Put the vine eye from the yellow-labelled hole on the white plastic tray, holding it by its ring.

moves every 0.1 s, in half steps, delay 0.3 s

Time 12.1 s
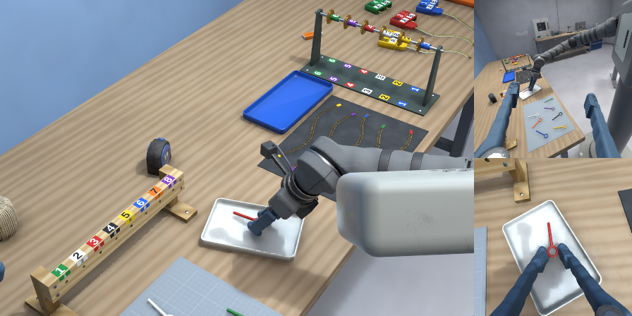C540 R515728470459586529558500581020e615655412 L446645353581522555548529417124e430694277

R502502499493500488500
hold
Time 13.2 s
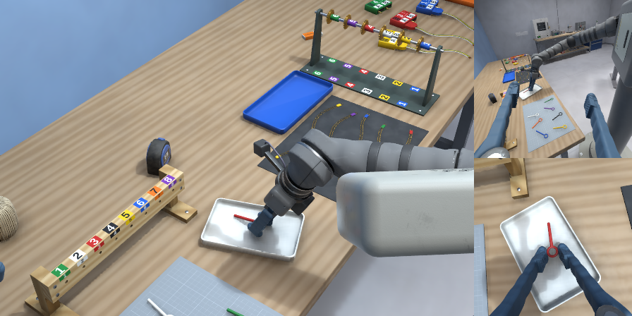C540 R516728469465590526558500581038e610653413 L446645353581521555548529417124e430695277

R502490499501500502500
R506476495502500503500
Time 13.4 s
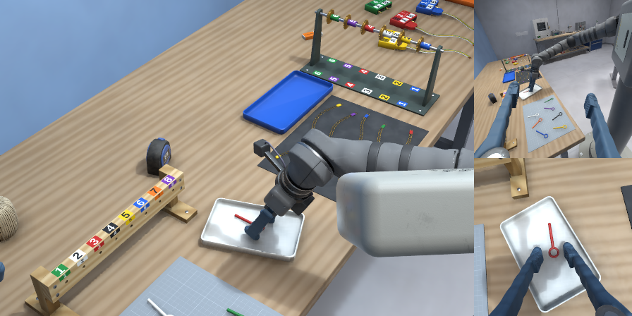C540 R516728469465590526558500581040e610653413 L446645353581521555548529417124e430695277

R516448491507500510500
R527422482510500517500
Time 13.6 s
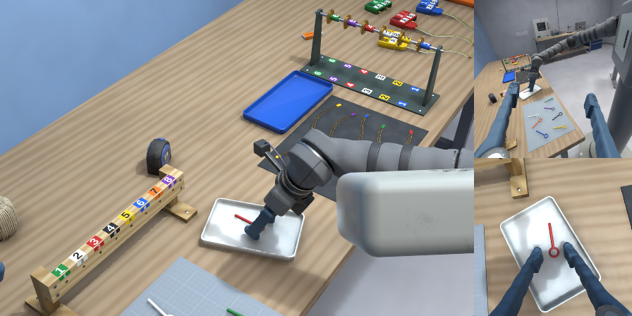C540 R516728469465590526558500581040e610653413 L446645353581521555548529417124e430695277

R535402473515500524500
R543394467519500528500
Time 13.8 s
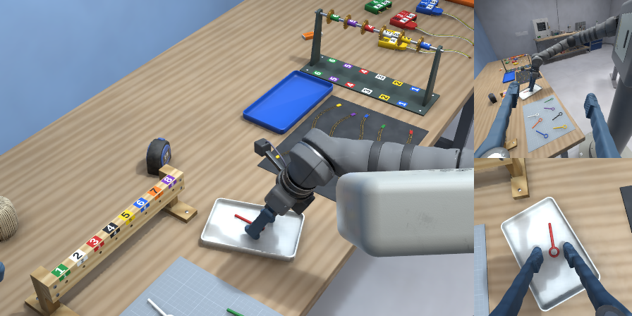C540 R516726469464590526558500581040e613651413 L446645353581521555548529417124e430695277

R541404469521500527500
R535428473517500522500
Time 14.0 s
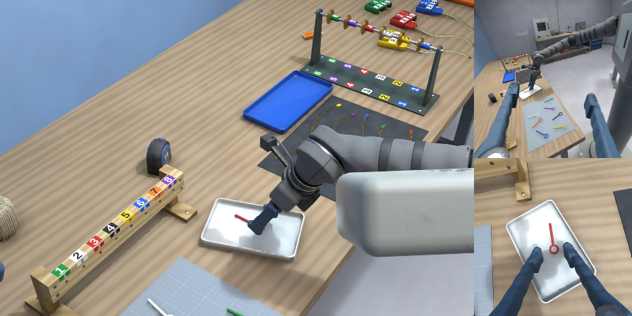C540 R519717467458586531559500581040e622650413 L446645353581521555548529417124e430695277

R522454483509498516500
R511476492504498509500
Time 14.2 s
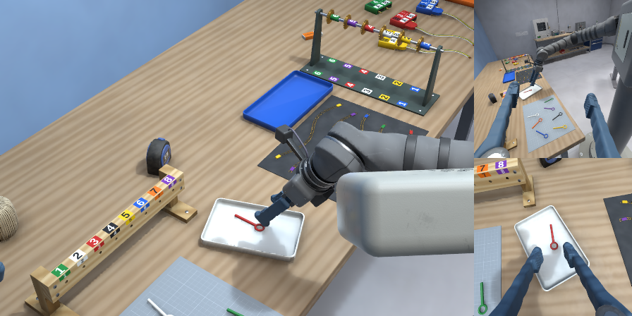C540 R523709464452580536559499581040e632649411 L446645353581521555548529417124e430695277

R505490496
hold
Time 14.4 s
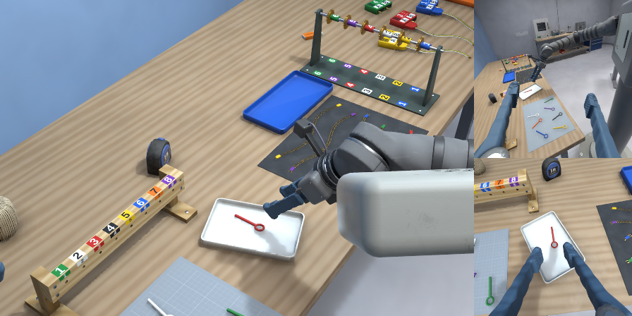C540 R525705463448576539559499581040e638649409 L446645353581521555548529418124e430695277

hold
hold
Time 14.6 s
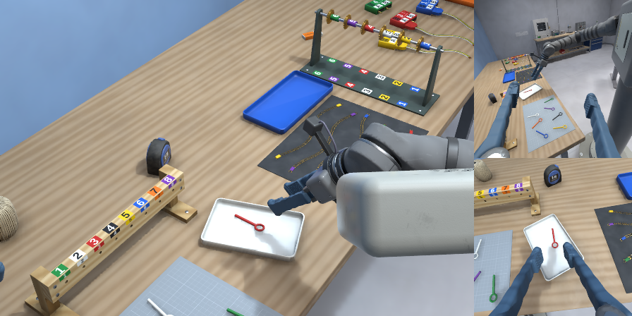C540 R526703462446574539558500581040e640649408 L446645353581521555548529417124e430695277

hold
hold
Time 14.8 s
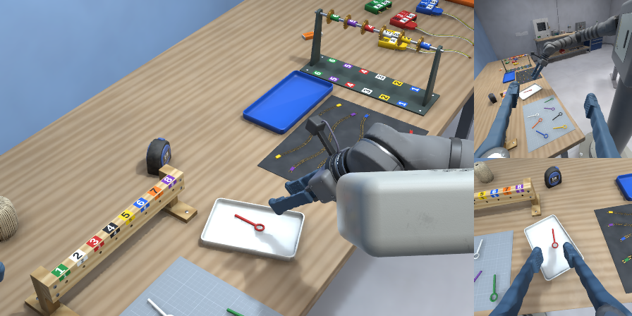C540 R526703462446574539558500581040e640649408 L446645353581521555548529417124e430695277

hold
hold
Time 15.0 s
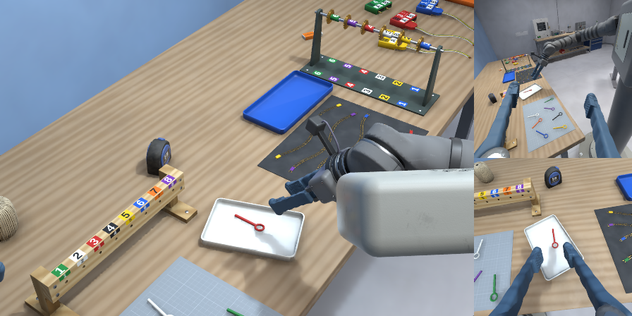C540 R526703462446574539558500581040e640649408 L446645353581521555548529417124e430695277

hold
hold
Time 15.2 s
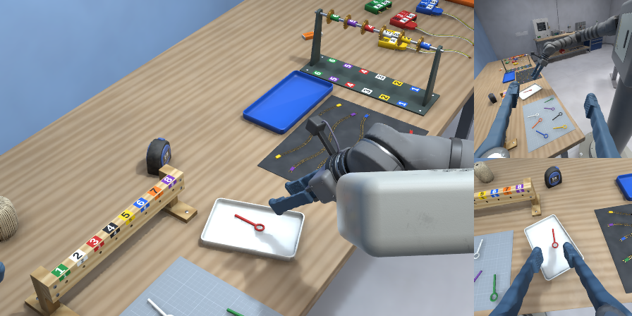C540 R526703462446574539558500581040e640649408 L446645353581521555548529417124e430695277

hold
hold
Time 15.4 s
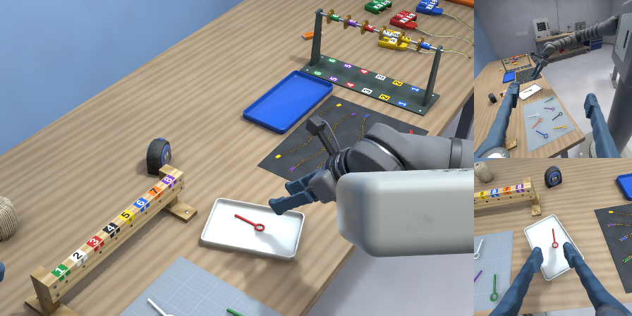C540 R526703462446574539558500581040e640649408 L446645353581521555548529417124e430695277

hold
hold
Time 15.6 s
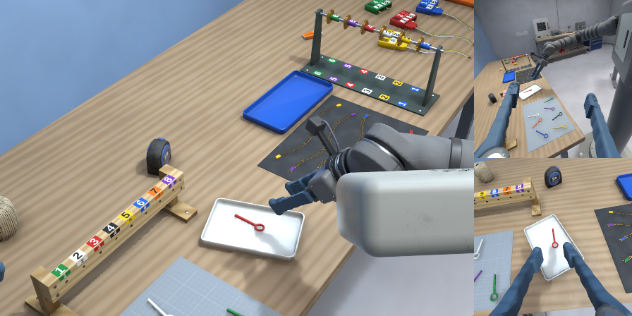C540 R526703462446574539558500581040e640649408 L446645353581521555548529417124e430695277

done
